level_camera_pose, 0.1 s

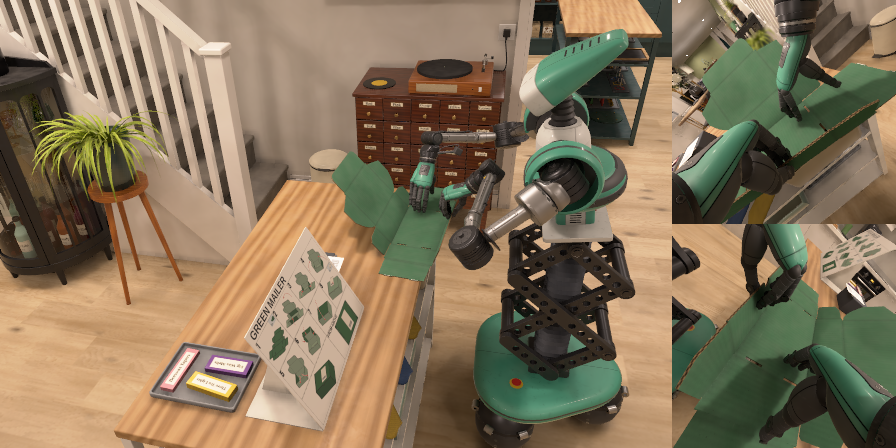R 262 1055 1736, 5 99 9, -43 10 -90, 96, tips 15 -11 123, 21 102 125, 4 104 125, -12 105 121, -28 102 103. L 322 1027 1599, -9 100 3, 91 10 -40, 0, tips 16 -37 123, 21 -50 125, 4 -50 124, -12 -48 121, -27 -49 109. Base. Camera 1884, -4 55 84, 100 6 0
R566764684505599509457510410096t500500500i500500500m500500500r500500500l500500500 L581757650491600503591510460000t500500500i500500500m500500500r500500500l500500500 B500500500

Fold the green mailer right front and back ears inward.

R566766684505599509457510410096i500502500l499502499 Lt500501500i499500500m500499500r500499500
